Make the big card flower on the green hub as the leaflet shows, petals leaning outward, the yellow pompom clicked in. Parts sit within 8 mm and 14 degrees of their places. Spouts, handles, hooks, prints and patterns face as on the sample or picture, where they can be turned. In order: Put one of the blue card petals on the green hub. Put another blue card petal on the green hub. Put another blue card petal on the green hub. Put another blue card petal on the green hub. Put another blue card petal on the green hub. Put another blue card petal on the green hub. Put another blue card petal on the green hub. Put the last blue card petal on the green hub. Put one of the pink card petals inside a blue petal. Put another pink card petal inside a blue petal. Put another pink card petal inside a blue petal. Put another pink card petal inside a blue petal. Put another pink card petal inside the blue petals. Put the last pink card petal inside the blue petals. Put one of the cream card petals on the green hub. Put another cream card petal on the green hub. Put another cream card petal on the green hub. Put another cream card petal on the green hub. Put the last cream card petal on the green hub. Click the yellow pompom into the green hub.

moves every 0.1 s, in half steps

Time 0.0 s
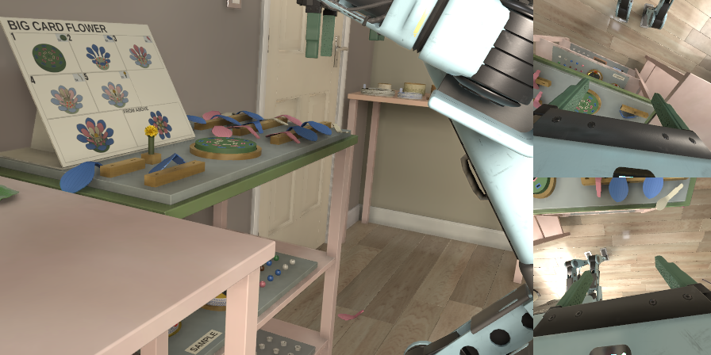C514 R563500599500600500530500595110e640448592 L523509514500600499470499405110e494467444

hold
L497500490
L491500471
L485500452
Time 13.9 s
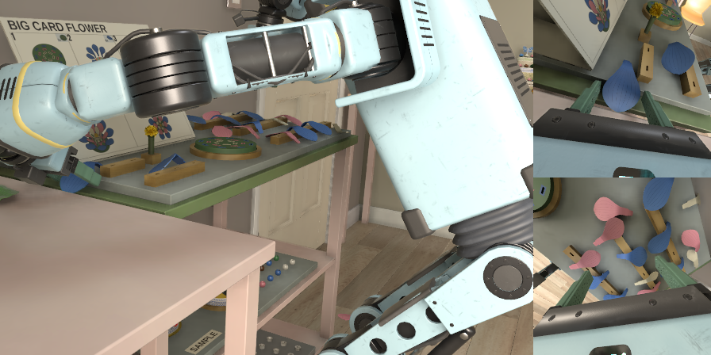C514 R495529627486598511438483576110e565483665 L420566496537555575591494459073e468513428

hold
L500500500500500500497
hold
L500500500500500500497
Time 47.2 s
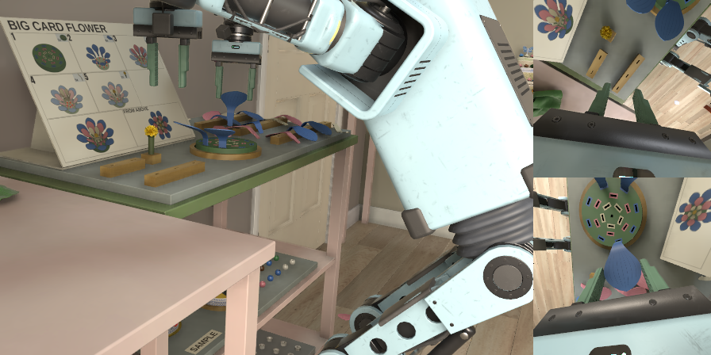C514 R481538588498599489401499511062e537489648 L456525508501600499599499490041e468479433

R502522500500494498497
R500520500
R500514500
R500506500
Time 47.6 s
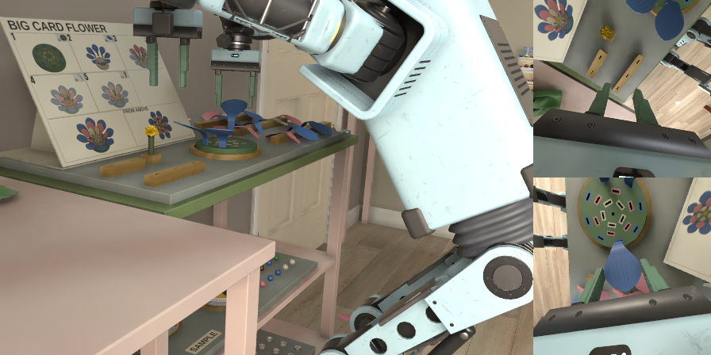C514 R481543588499599489400500508062e537492648 L456525508501600499599499490041e468479433

hold
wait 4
R498502500
R498506500
R500508502
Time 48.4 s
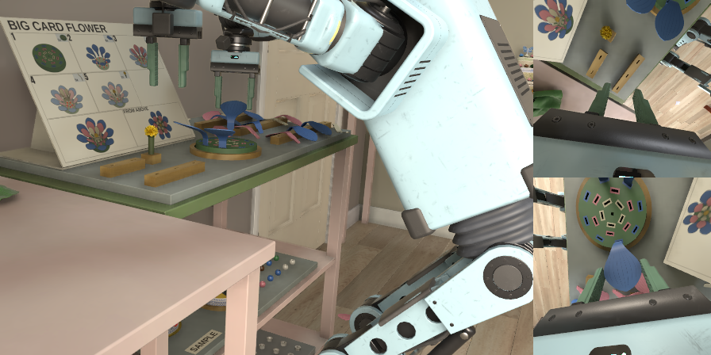C514 R481544588499599489400500509062e537492648 L456525508501600499599499490041e468479433

R500506502
R500506500
R500508500
R500510500498500500500
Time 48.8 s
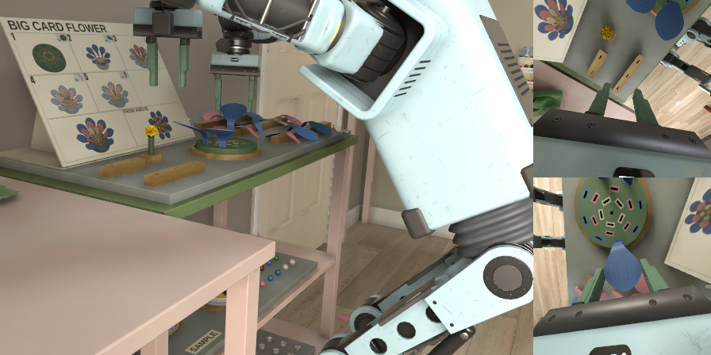C514 R481545588499599489400500509062e537493648 L456525508501600499599499490041e468479433

R500512500
R500512502498500502500
R500512502
R500514500
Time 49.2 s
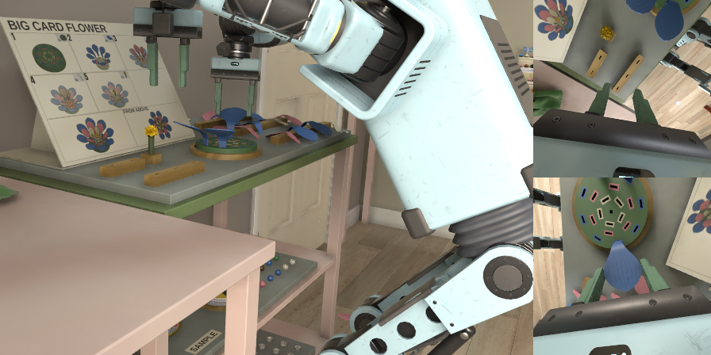C514 R481547589499599487400500508062e537495649 L456525508501600499599499490041e468479433

R500514500500500500497
R500510500
R500508500
R500504500500500500497
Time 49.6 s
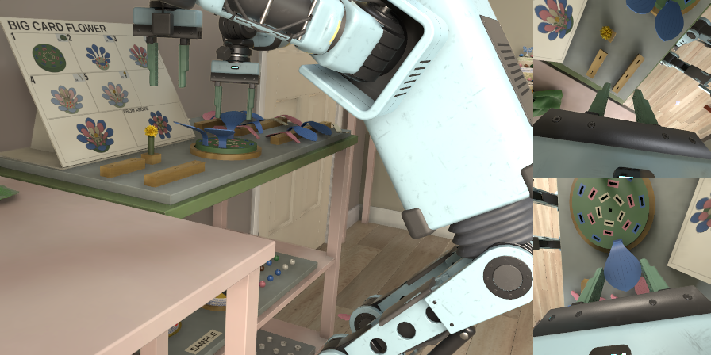C514 R481549589499599487400500508062e537496649 L456525508501600499599499490041e468479433

R500502500500500500497
R500500500500500500497
R500498500500500500497
R500498500500500500497
R498498500500500500497
hold
R500498500
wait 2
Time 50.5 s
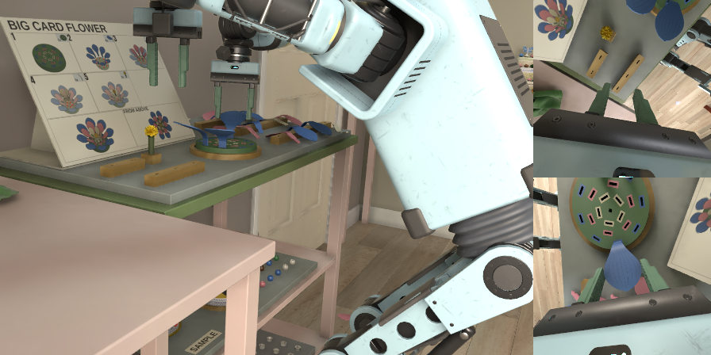C514 R481549589499599487400500508062e537496649 L456525508501600499599499490041e468479433

R500500500498500500510
R500500500500500500509
hold
R500500500500500500500
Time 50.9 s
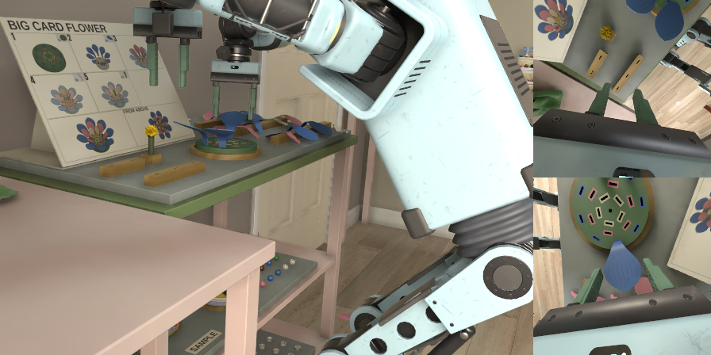C514 R481549589499599487400500508071e537496649 L456525508501600499599499490041e468479433

R500492500
R500482502e504484502
R502470504502496502500
R503460506506490505500
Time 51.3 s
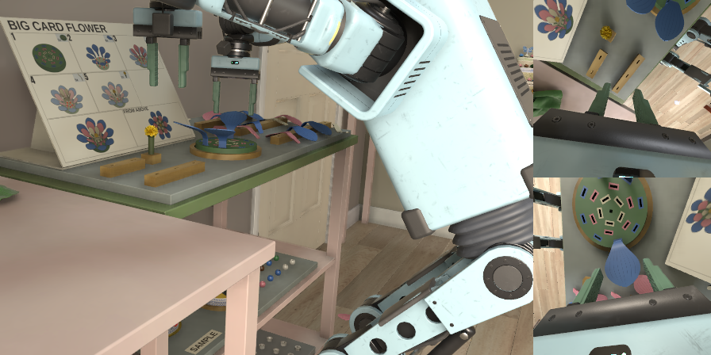C514 R481547589498599487400500508071e538493649 L456525508501600499599499490041e468479433

R509458513507484507497
R518462522511478509500
R529472531513472509497
R538482540515470510497
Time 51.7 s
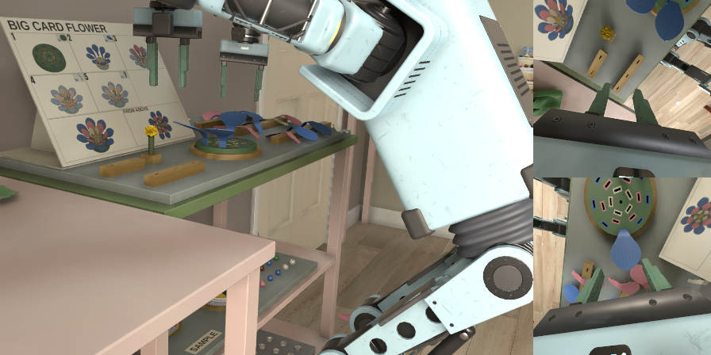C514 R485537594493600494401493491067e542489652 L456525508501600499599499490041e468479433

R544492545517468510497e545484531
R546498545517468510497
R548506545517468508497
R550510545518468506497
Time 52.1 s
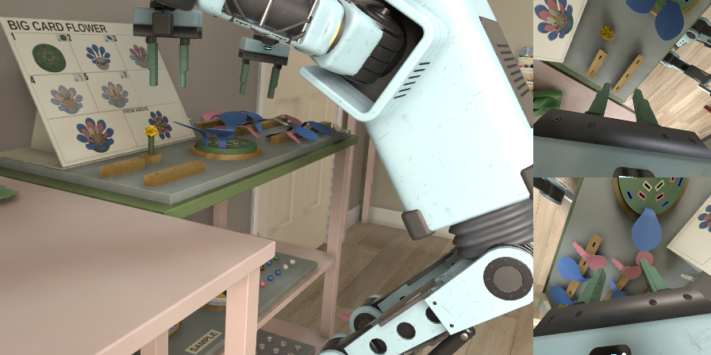C514 R494537602487599504406489469061e553487659 L456525508501600499599499490041e468479433

R549514547519470506497
R549518547519470506497
R550522545518470504497e560504526
R548524543518474502497
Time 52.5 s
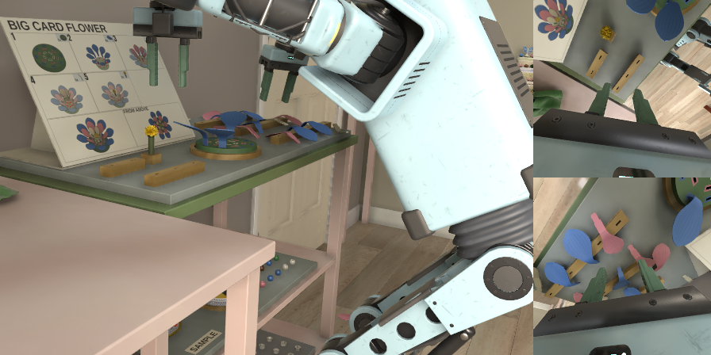C514 R506541614480597515418492444055e565488666 L456525508501600499599499490041e468479433

R542524540516478502497
R539524536514480501497
R533524530512482501497
R526522523510486501497
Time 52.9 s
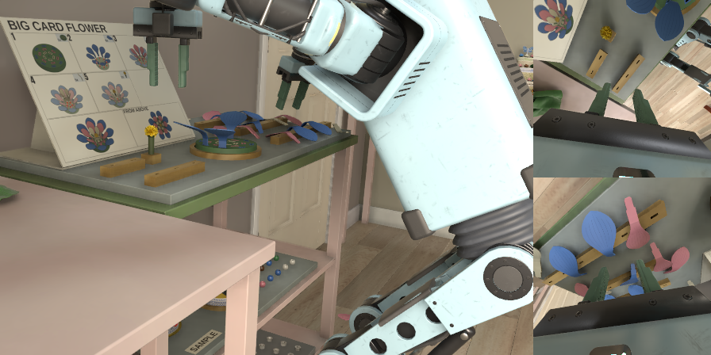C514 R515546621476595522428498431049e576491669 L456525508501600499599499490041e468479433

R518518518508488501497
R513514513508492501497
R509510509506494501497
R504504502502498500497
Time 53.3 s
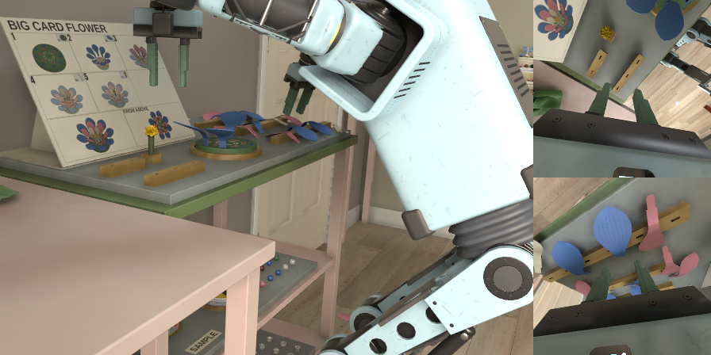C514 R518549624474593525432501426043e581494670 L456525508501600499599499490041e468479433

R500500500500500500497
R500500500500500498497
R500500500500500500497
R500500500500500500497
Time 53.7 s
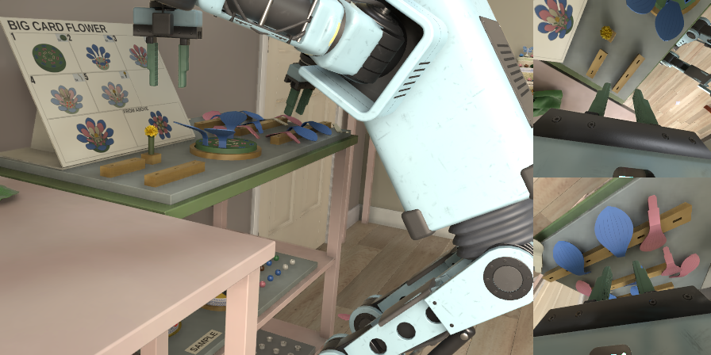C514 R518549625474593526433502426037e581494670 L456525508501600499599499490041e468479433

R500500500500500500497
R498498500500500500497
R500500500500500500497
R500500500500500500497
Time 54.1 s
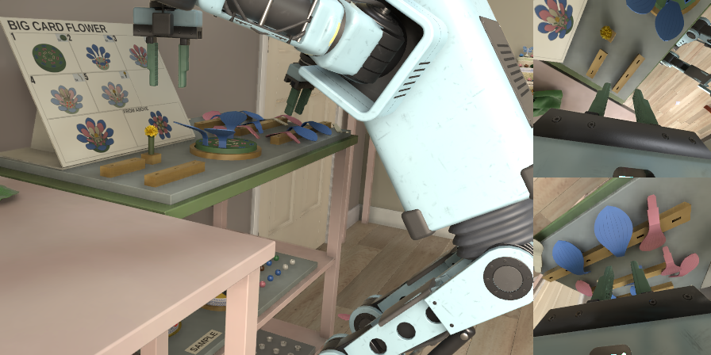C514 R518549625474593526433502426031e581494670 L456525508501600499599499490041e468479433

R500500500500500500497
R498504502
R495518506500500502500
R493528507498500502500
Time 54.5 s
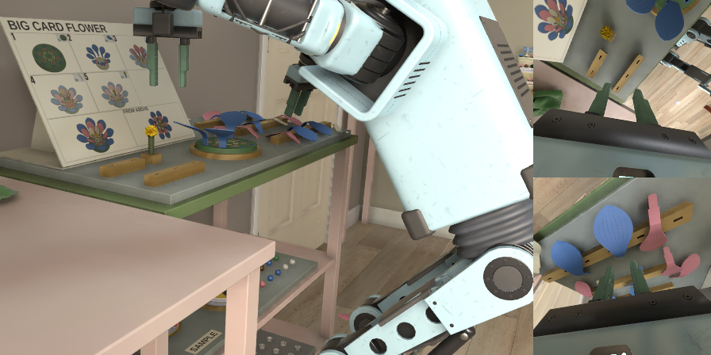C514 R517551625473593526433501426028e581495670 L456525508501600499599499490041e468479433

R491530509
R491526507
R493522505
R496518504
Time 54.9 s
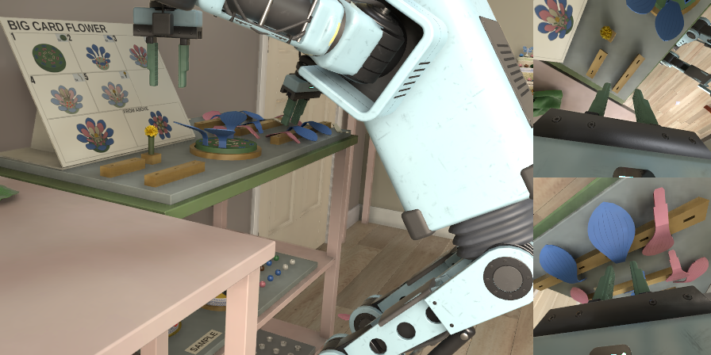C514 R516557627473593525433500426028e581498671 L456525508501600499599499490041e468479433

R496514504
R498510504
Re498494498
R500500500
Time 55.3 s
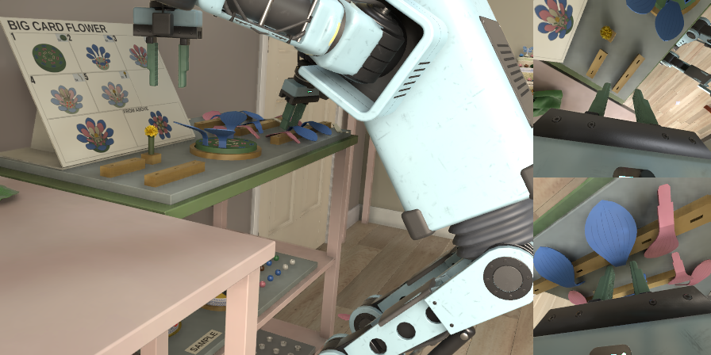C514 R515559627473593525433500426028e581498671 L456525508501600499599499490041e468479433

hold
R500500500500500500497
R500500500500500500497
R500500500500500500497
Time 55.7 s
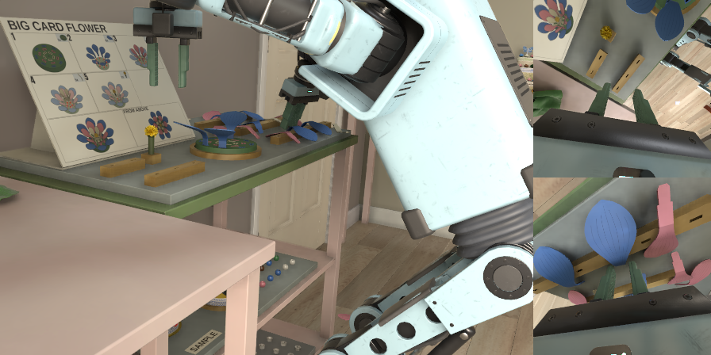C514 R515559627473593525433500426025e581498671 L456525508501600499599499490041e468479433

R500500500500500500497
R500500500500500500497
R500500500500500500497
R500500500500500500497
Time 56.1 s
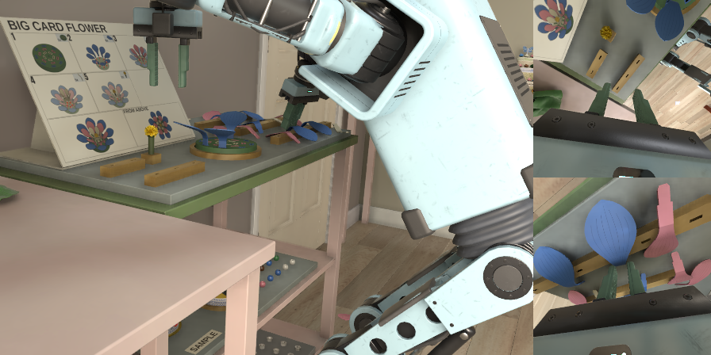C514 R515559627473593525433500426019e581498671 L456525508501600499599499490041e468479433

R500500500500500500497
R500500500500500500497
R500500500500500500497
hold
R500500500500500500497
R500500500500500500497
R500494500500500500497
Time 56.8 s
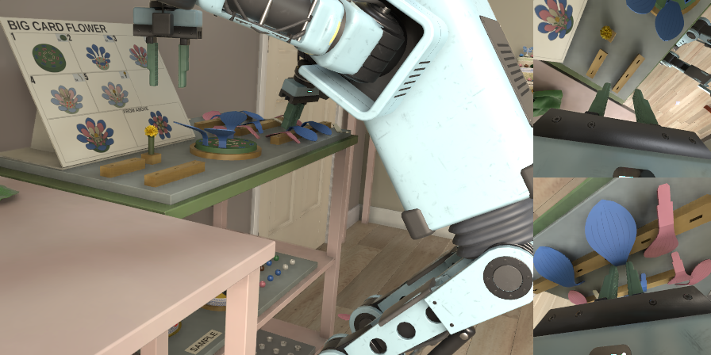C514 R515559627473593525433500426016e581498671 L456525508501600499599499490041e468479433

R500488500500500500497
R500480500500500500497
R500474500500500500497
R500470500500500500497
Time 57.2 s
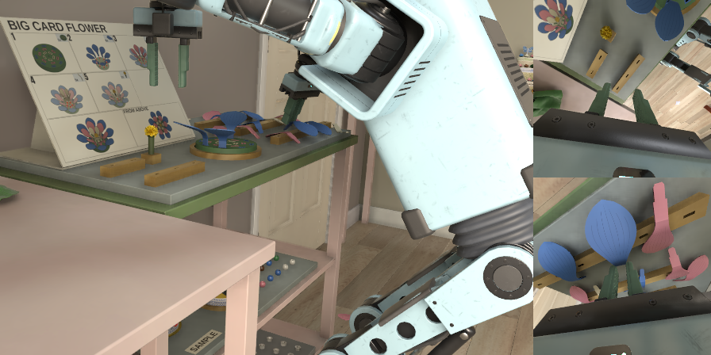C514 R515555627473593525433500426015e581496671 L456525508501600499599499490041e468479433

R500470500500500500497
R500474500500500500497
R500480500500500500497
R500486500500500500497
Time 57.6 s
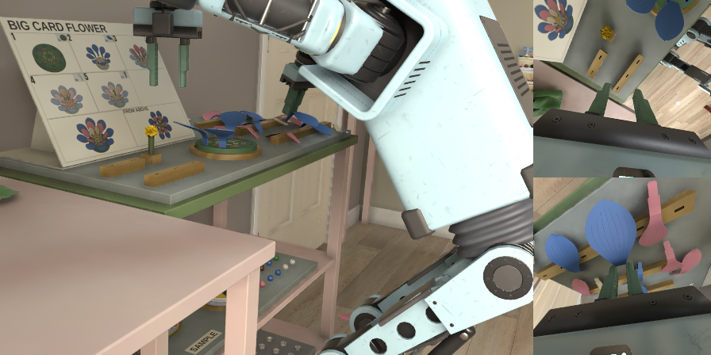C514 R515549627473593525433500426015e582494671 L456525508501600499599499490041e468479433

R500494500500500500497
R500500500500500500497
R500502500500500500497
R500500500500500500497
R500500500500500500497
R500500500500500500497
R500500500500500500497
R500500500500500500497
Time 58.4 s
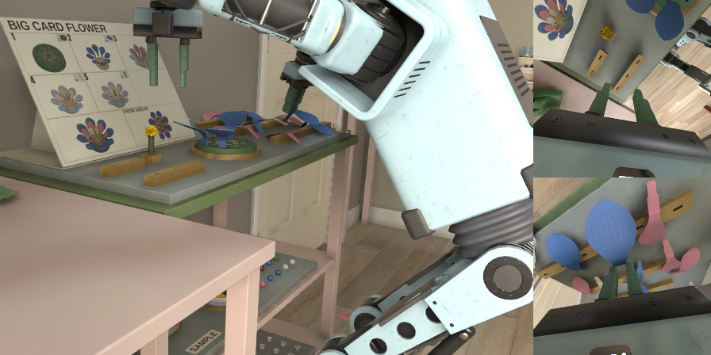C514 R515548627473593525433500426015e582493671 L456525508501600499599499490041e468479433

R495494487496502498497
R489484473493502493497
R482478456489502491497
R478478441487502489497
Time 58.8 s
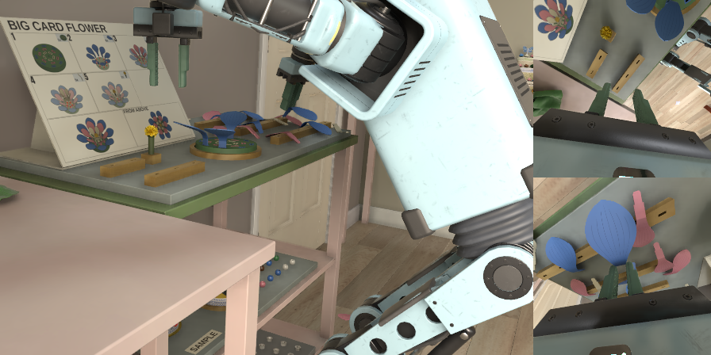C514 R513545622477595520432499427015e576491669 L456525508501600499599499490041e468479433

R471478429485502486497e420478472
R466480418485504486497e415472465
R463482410484504484497
R463484406482504482497
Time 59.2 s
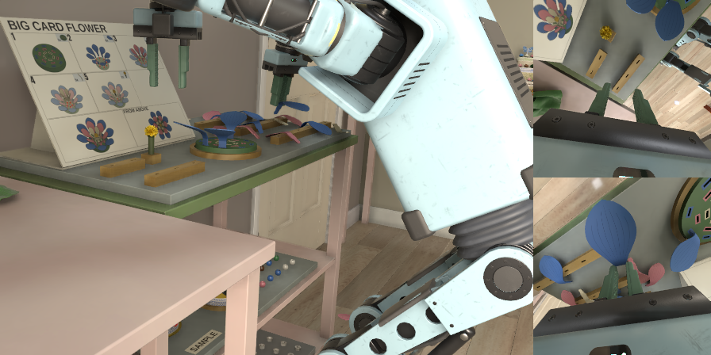C514 R506541604488599510430499429015e557487662 L456526508501600499599499490041e467480433

R461484406482504484497
R463490406482504484500
R463494406480504482500e427504442
R463496406480504482500
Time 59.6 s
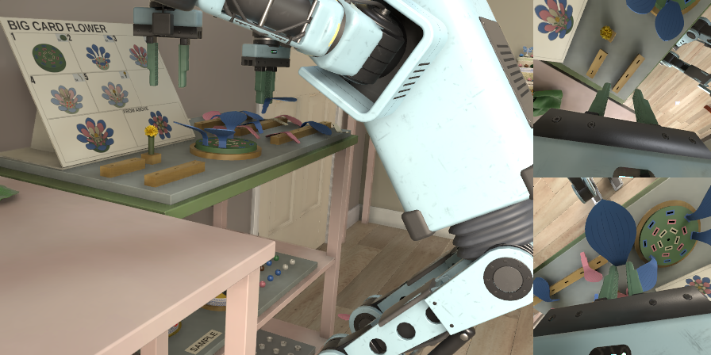C514 R499539586500600498428498431015e539487650 L456525508501600499599499490041e468479433

R465502410482504484500
R467508414484502484500
R469512425484502484500
R474518435485504486500e463522452
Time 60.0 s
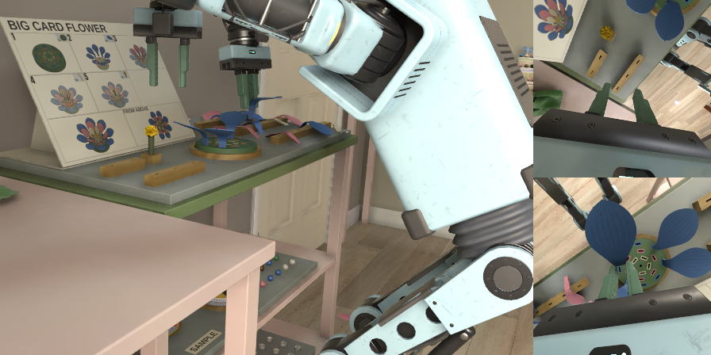C514 R490540565514597483426499433015e527492637 L456525508501600499599499490041e468479433

R481526448487504489500e472524461
R486532460487502489500e481534474
R490536477489502491500e489534487
R497534490493502493500
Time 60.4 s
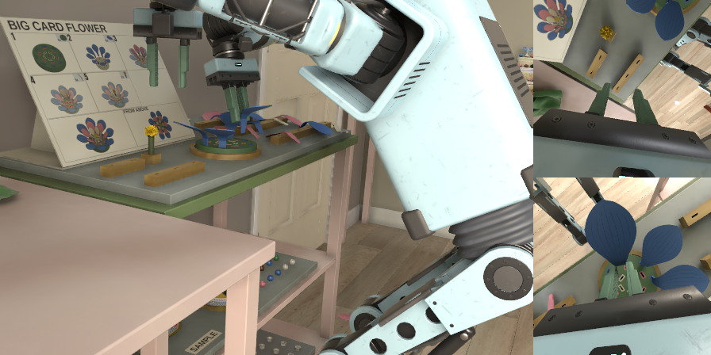C514 R487546556522594474425500434015e522499631 L456526508501600499599499490041e468480433

R500526496
R500522500
R500514500
R500506500
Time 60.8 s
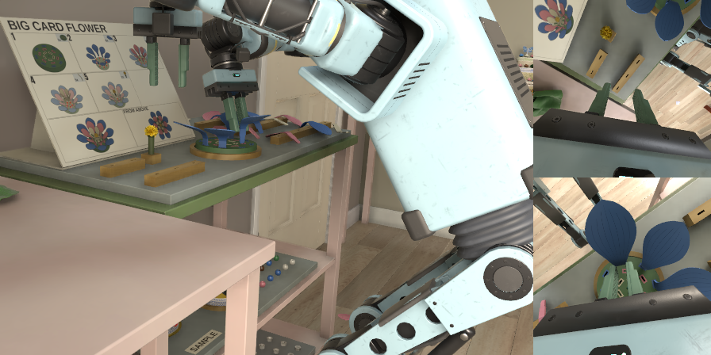C514 R487551555523593472424500435015e522502631 L456525508501600499599499490041e468480433

hold
R500502502
hold
R500500500
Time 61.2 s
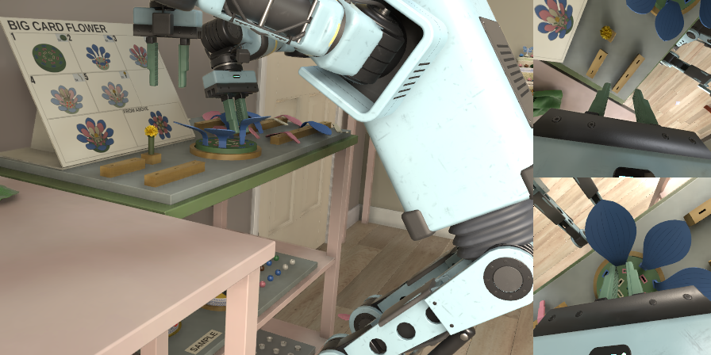C514 R487552555523593472424500435015e522502631 L456525508501600499599499490041e468480433

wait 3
R500502500
R500504498500502500500
R500508498
R500508500
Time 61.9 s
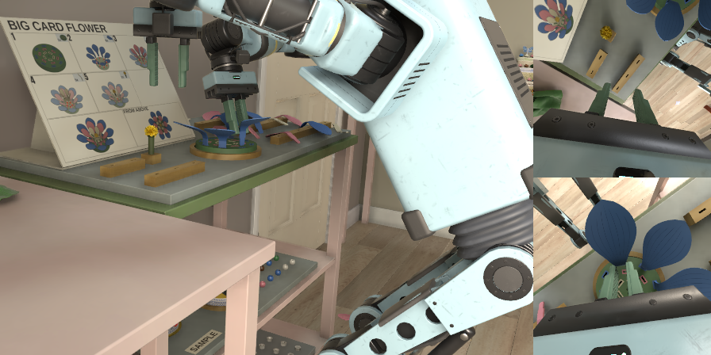C514 R487552555523593472424500435015e522502631 L456525508501600499599499490041e468480433

R500508500
R498508500
R500508500
R500508500
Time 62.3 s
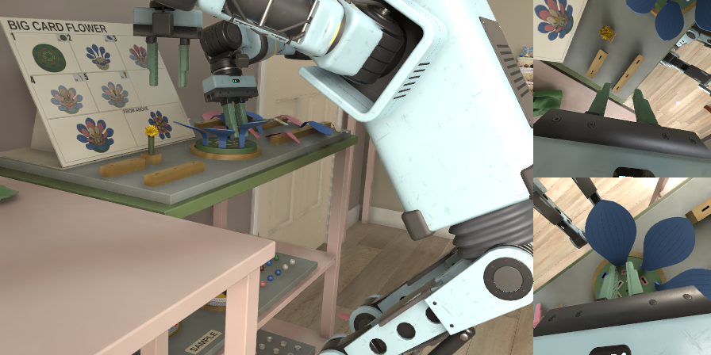C514 R487554555523593472424500435015e522504631 L456525508501600499599499490041e468480433

R500510500502500502500
R500512500
R500514500
R500514500
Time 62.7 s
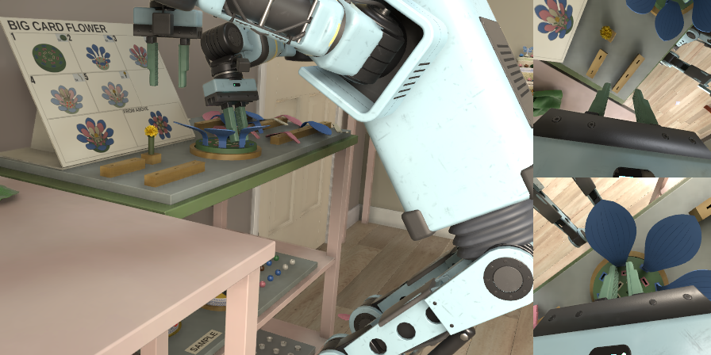C514 R487557555522594473424499435015e522505631 L456525508501600499599499490041e468480433

R500510500
R500506500
hold
R500504500502500500497
R500504500502500500497
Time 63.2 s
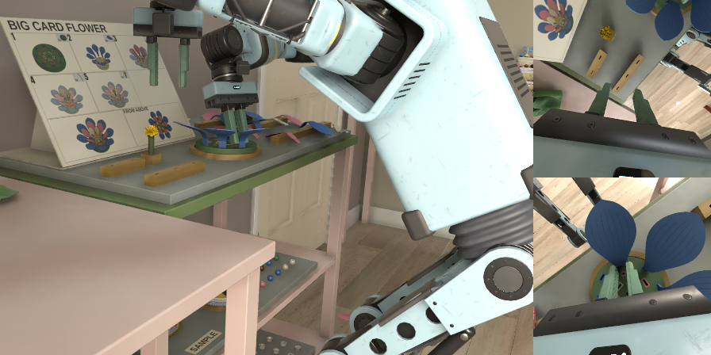C514 R487558555522594473424499435015e522505631 L456525508501600499599499490041e468480433

R498502500
R498502500500500500497
R500502500500500500497
R500502500500500500497
R500502500500500500497
R500502500500500500497
R500502500500500500497
R500502500502500500497
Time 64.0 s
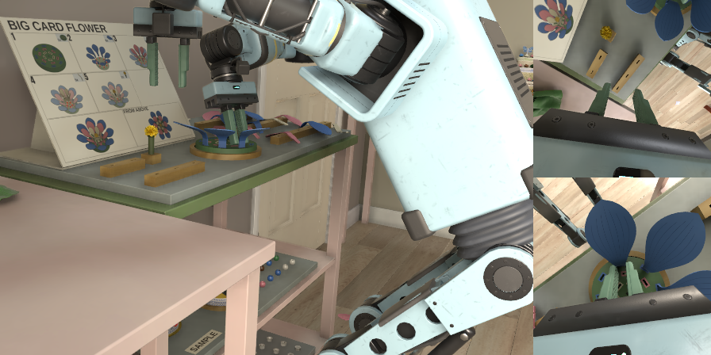C514 R487558555523594473424500435015e522505630 L456525508501600499599499490041e468480433

R500502500502500500497
R500502500500500500497
R500502500500500500509
hold
